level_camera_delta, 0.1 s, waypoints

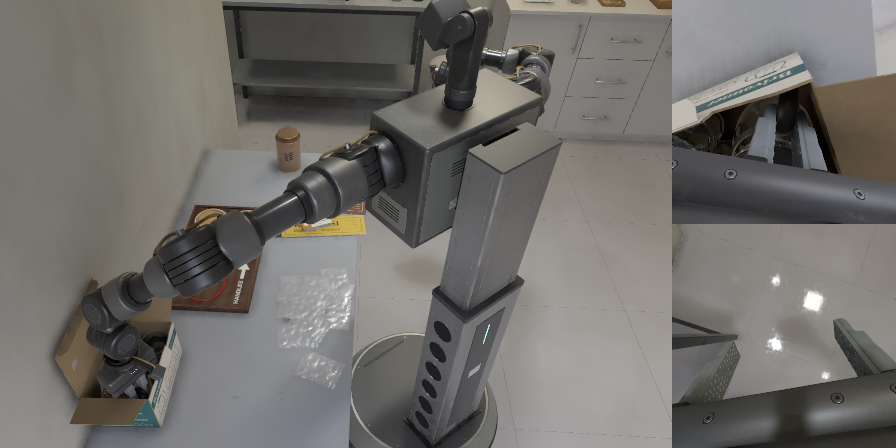R 350 1012 1714, -10 89 44, 89 -12 45, 96. L -425 1081 630, 0 100 0, -59 0 -81, 16. Base. Camera 1175, 1 67 74, 100 -1 0

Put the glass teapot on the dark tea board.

R500500501 L500470500500501500485 B500500500
